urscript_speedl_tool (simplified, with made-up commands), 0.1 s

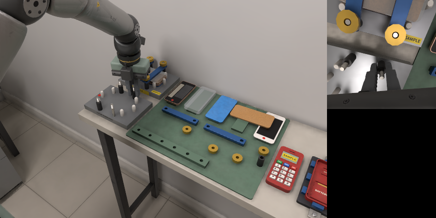R -116 545 711, 0 100 0, 97 0 -25, 14. Base. Camera 1439, -2 66 75, 100 4 0

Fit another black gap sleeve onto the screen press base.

speedl(in_tool([0.000, 0.000, 0.000, 0.00, 0.00, 0.00]), a=5)
rq_move(187)
set_base([0.000, 0.000, 0.00])
